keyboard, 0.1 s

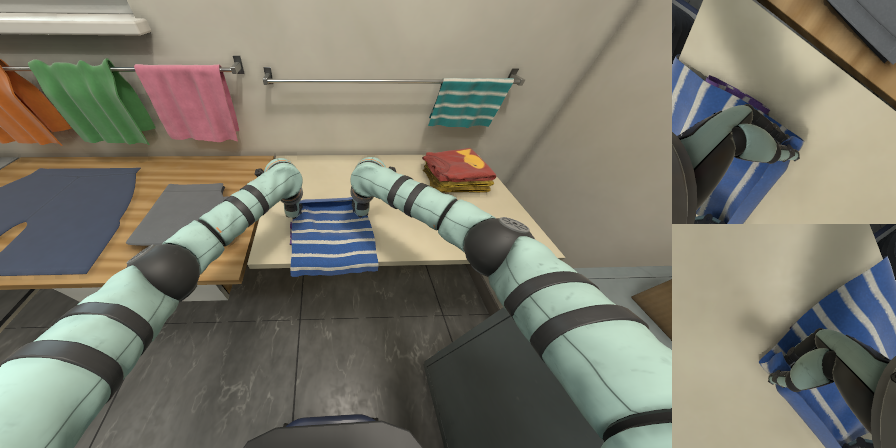R 74 487 534, -16 50 85, 9 86 -49, 0, tips 14 33 105, 18 42 106, 3 37 105. L -119 487 525, 9 50 86, 5 -86 50, 0, tips 13 -33 106, 17 -42 105, 2 -40 106. Base. Head -3 34. Camera 1272, 1 74 67, 100 -1 0

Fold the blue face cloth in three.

-
